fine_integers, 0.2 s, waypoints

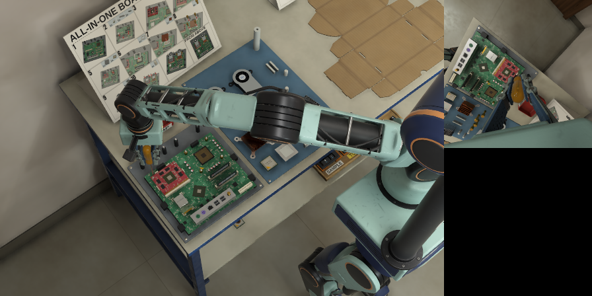R 501 424 144, 1 1 -100, 60 80 1, 18. Base. Camera -184 678 1521, 38 -27 -88, -61 -80 -2
50089,42386,14353,9846,29759,198,1824,0,0,0

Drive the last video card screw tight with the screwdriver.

50230,42166,14421,-3742,31171,202,0,-9,-38,-1
